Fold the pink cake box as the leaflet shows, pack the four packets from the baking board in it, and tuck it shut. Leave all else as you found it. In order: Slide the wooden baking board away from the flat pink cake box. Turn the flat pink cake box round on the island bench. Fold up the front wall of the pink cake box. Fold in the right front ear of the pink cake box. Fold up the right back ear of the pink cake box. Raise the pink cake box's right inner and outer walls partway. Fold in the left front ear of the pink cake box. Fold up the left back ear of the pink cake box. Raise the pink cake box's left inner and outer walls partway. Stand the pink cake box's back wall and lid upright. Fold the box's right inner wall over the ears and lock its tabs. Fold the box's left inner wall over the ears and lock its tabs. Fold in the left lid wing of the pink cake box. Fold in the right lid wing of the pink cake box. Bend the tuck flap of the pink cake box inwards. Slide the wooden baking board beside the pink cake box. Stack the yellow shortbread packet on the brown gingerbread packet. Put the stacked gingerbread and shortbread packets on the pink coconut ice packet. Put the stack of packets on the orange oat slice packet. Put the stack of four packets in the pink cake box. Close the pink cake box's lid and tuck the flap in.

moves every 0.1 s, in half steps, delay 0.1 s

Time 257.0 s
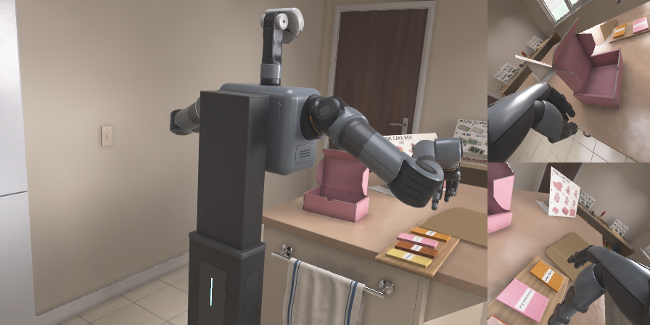C513 R666605585500600504561497579096t517487622i529606623m506607625r487540567e598563491 L555601697500600500403500477010t517466624i525439625m506440625r487460566e443558679

R515564434495508497500
R514566440496508498500
R512566447497508497500
R512564453497506497500
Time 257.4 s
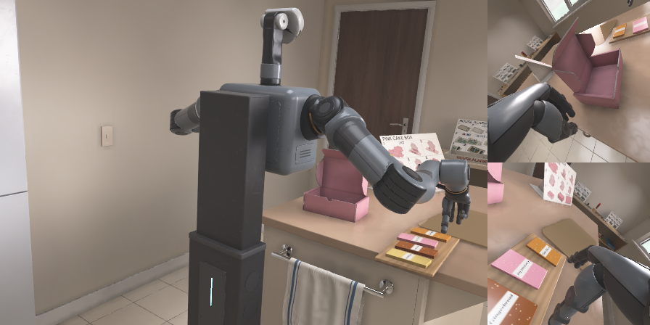C513 R670619571502600501566497575096t517487622i529606623m506607625r487540567e589566488 L555601697500600500403500477010t517466624i525439625m506440625r487460566e443558679

R507548468499504498500
R504520486499502498500
R500504497
L498500501
